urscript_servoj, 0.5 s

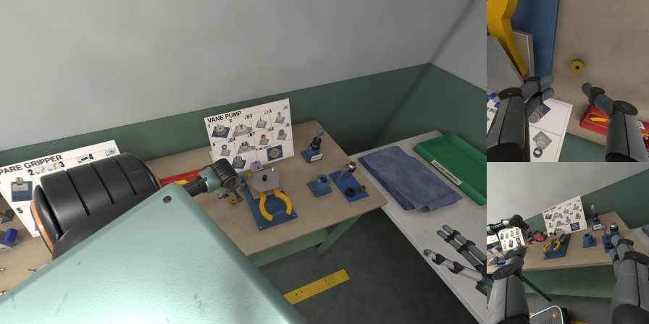R joints 32 18 49 96 -91 12, 599 -176 1147, 16 97 -16, 92 -21 -32, 126, tips 0 -75 146, 12 74 147, -12 74 147. L joints -17 31 105 19 -72 -4, 392 412 950, 26 15 -95, -94 26 -21, 42, tips 0 30 145, 12 -29 147, -12 -29 147. Torso joints 945. Base. Head 46 51. Camera 106 55 1701, 44 45 -77, 72 -70 0
servoj([0.5607, 0.3098, 0.8637, 1.6735, -1.5877, 0.2096]) # right
rq_move(0) # right
set_thumb([0.000, -0.075, 0.146]) # right
set_index([0.012, 0.074, 0.147]) # right
set_middle([-0.012, 0.074, 0.147]) # right
servoj([-0.2996, 0.5450, 1.8320, 0.3267, -1.2587, -0.0729]) # left
rq_move(169) # left
set_thumb([0.000, 0.030, 0.145]) # left
set_index([0.012, -0.029, 0.147]) # left
set_middle([-0.012, -0.029, 0.147]) # left
set_torso([0.945])
set_base([0.000, 0.000, 0.0000])
set_head([0.7989, 0.8834])

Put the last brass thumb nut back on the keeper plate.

servoj([-0.3198, 0.5203, 1.8105, 0.2912, -1.2106, 0.0040]) # left
rq_move(168) # left
set_thumb([0.000, 0.031, 0.145]) # left
set_base([0.000, 0.000, 0.0005])
